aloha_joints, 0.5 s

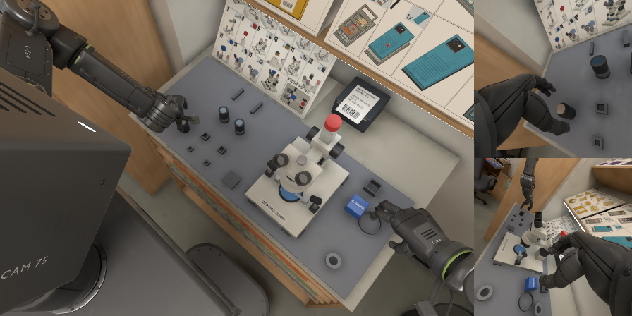R joints 113 83 -133 121 129 -33 -62, 407 -232 269, 9 24 -97, 36 90 26, 45, tips 12 11 104, 20 68 105, 5 68 105, -8 34 55, -18 33 50. L joints 77 67 -131 122 16 -72 133, 374 345 84, 0 0 -100, -72 -70 0, 63, tips 13 -2 104, 20 -77 105, 5 -77 105, -8 -34 55, -18 -33 50. Torso joints 848. Base. Camera 144 -141 883, 28 32 -91, 68 -73 -5
[1.349, 1.166, -2.286, 2.126, 0.277, -1.261, 2.316, 0.78, 0.013, -0.002, 0.104, 0.020, -0.077, 0.105, 0.005, -0.077, 0.105, -0.008, -0.034, 0.055, -0.018, -0.033, 0.050, 1.973, 1.452, -2.321, 2.109, 2.251, -0.570, -1.082, 0.55, 0.012, 0.011, 0.104, 0.020, 0.068, 0.105, 0.005, 0.068, 0.105, -0.008, 0.034, 0.055, -0.018, 0.033, 0.050, 0.848, 0.000, 0.000, 0.000]

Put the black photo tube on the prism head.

[1.287, 1.183, -2.237, 2.096, 0.259, -1.250, 2.321, 0.78, 0.013, -0.001, 0.104, 0.020, -0.077, 0.105, 0.005, -0.077, 0.105, -0.008, -0.034, 0.055, -0.018, -0.033, 0.049, 1.975, 1.452, -2.321, 2.110, 2.250, -0.572, -1.079, 0.55, 0.012, 0.010, 0.104, 0.020, 0.068, 0.105, 0.005, 0.068, 0.105, -0.008, 0.034, 0.054, -0.017, 0.033, 0.049, 0.847, 0.000, 0.000, 0.000]
